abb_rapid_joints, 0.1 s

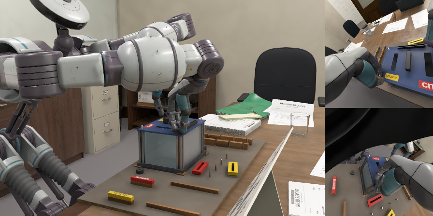R joints 131 37 -91 84 130 -94 -91, 727 -114 916, 0 -1 -100, -77 63 0, 16, tips 21 39 153, 34 75 155, 9 75 154. L joints 148 35 -104 133 76 -103 134, 588 76 915, 0 0 -100, -78 -63 0, 16, tips 22 -38 153, 34 -74 155, 9 -75 154. Torso joints 275. Base. Camera 1177 -1154 1223, -43 88 -21, 90 44 -1
T_ROB_R: MoveAbsJ [131.4,36.7,-90.7,83.9,130.4,-94.5,-91.0], vmax, fine, tool0;
T_ROB_R: g_MoveTo 15.7;
T_ROB_R: Set_thumb [20.7,38.9,153.3];
T_ROB_R: Set_index [34.0,75.1,155.0];
T_ROB_R: Set_middle [9.2,74.9,154.2];
T_ROB_L: MoveAbsJ [148.1,34.6,-103.5,133.1,76.3,-103.5,133.7], vmax, fine, tool0;
T_ROB_L: g_MoveTo 16.1;
T_ROB_L: Set_thumb [21.7,-38.3,153.5];
T_ROB_L: Set_index [33.7,-74.4,154.5];
T_ROB_L: Set_middle [8.8,-75.1,154.5];
Set_torso [274.7];
Set_base [0.0,0.0,0.0];

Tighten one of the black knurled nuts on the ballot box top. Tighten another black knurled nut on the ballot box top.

T_ROB_R: MoveAbsJ [132.5,43.3,-92.2,91.2,129.0,-77.7,-69.6], vmax, fine, tool0;
T_ROB_R: g_MoveTo 0.1;
T_ROB_R: Set_thumb [21.7,47.9,151.3];
T_ROB_R: Set_index [33.1,70.0,153.0];
T_ROB_R: Set_middle [8.4,71.1,152.4];
T_ROB_L: MoveAbsJ [148.6,42.5,-104.2,137.8,66.4,-89.7,108.2], vmax, fine, tool0;
T_ROB_L: g_MoveTo 1.1;
T_ROB_L: Set_thumb [22.7,-48.9,150.7];
T_ROB_L: Set_index [33.3,-71.2,153.1];
T_ROB_L: Set_middle [8.6,-71.2,152.6];
Set_base [-0.1,0.0,0.0];
